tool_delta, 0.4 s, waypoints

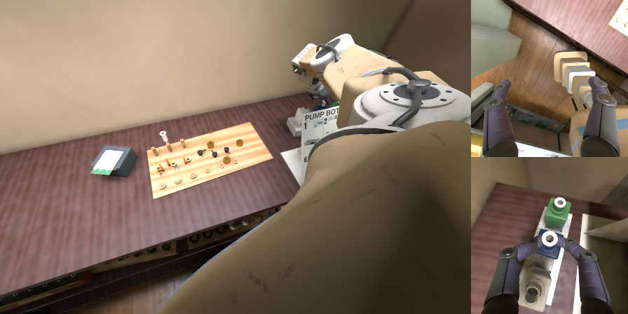R 411 518 696, 60 74 31, 47 -2 -88, 12, tips 0 -15 145, 0 14 146. L -462 189 -80, 0 100 0, 67 0 75, 126, tips 0 75 146, 0 -74 147. Base. Head -48 53. Camera 1469, 0 80 59, 100 0 0

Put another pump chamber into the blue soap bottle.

R499500503500500500488t500509497i500487495 L500499500500500500500 B500501500
